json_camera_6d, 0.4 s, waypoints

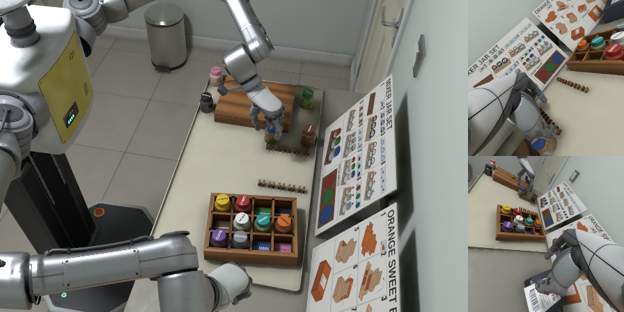R -18 294 941, -1 65 76, 70 -54 47, 32, tips 13 17 134, 16 84 135, 7 47 80, -11 44 72. L 99 -73 1372, 5 68 73, -81 -40 43, 35, tips 13 -16 134, 16 -86 136, 7 -47 80, -11 -44 71. Base. Camera 1099, 0 -65 -76
{"right": {"position": [-0.018, 0.294, 0.941], "rotation": [-0.715, -0.534, 0.452, 0.699, -0.538, 0.471], "gripper": 0.032, "thumb": [0.013, 0.017, 0.134], "index": [0.016, 0.084, 0.135], "middle": [0.007, 0.047, 0.080], "ring": [-0.011, 0.044, 0.072]}, "left": {"position": [0.099, -0.073, 1.372], "rotation": [-0.584, 0.614, -0.531, -0.810, -0.403, 0.425], "gripper": 0.035, "thumb": [0.013, -0.016, 0.134], "index": [0.016, -0.086, 0.136], "middle": [0.007, -0.047, 0.080], "ring": [-0.011, -0.044, 0.071]}, "base": [0.000, 0.000, 0.000]}

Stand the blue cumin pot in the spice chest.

{"right": {"position": [-0.018, 0.294, 0.941], "rotation": [-0.715, -0.534, 0.452, 0.699, -0.538, 0.472], "gripper": 0.031, "thumb": [0.013, 0.017, 0.134], "index": [0.016, 0.084, 0.135], "middle": [0.007, 0.047, 0.080], "ring": [-0.011, 0.044, 0.072]}, "left": {"position": [0.125, -0.111, 1.424], "rotation": [-0.584, 0.614, -0.530, -0.810, -0.406, 0.423], "gripper": 0.035, "thumb": [0.013, -0.015, 0.134], "index": [0.016, -0.085, 0.136], "middle": [0.007, -0.047, 0.080], "ring": [-0.011, -0.043, 0.070]}, "base": [0.000, 0.000, 0.000]}
